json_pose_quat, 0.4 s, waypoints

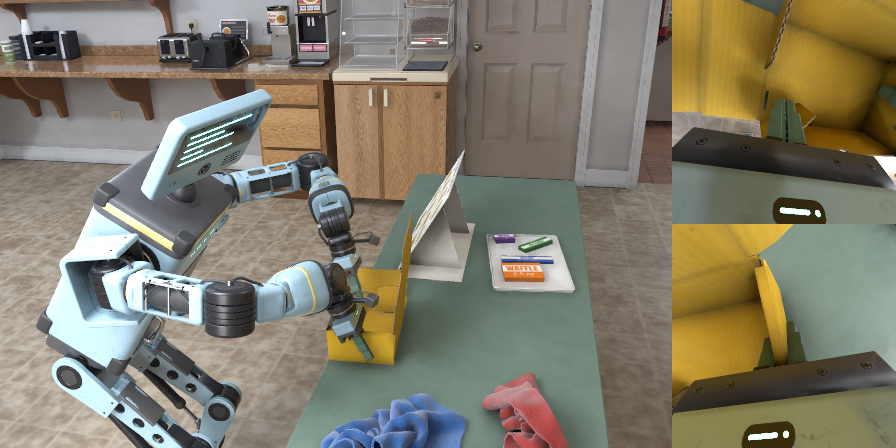R 607 -110 28, 44 -1 -90, -1 -100 0, 9. L 549 100 56, 30 -18 -94, 0 -98 19, 1. Base. Camera 837 -1436 952, -20 89 -40, 98 19 -5
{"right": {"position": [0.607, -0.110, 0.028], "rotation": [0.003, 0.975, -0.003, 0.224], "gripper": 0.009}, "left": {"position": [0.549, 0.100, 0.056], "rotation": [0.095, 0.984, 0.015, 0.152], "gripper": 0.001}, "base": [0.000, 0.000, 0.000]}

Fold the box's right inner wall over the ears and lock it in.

{"right": {"position": [0.608, -0.112, 0.024], "rotation": [0.010, 0.974, -0.003, 0.227], "gripper": 0.006}, "left": {"position": [0.563, 0.184, 0.076], "rotation": [0.095, 0.984, 0.017, 0.148], "gripper": 0.024}, "base": [0.000, 0.000, -0.001]}
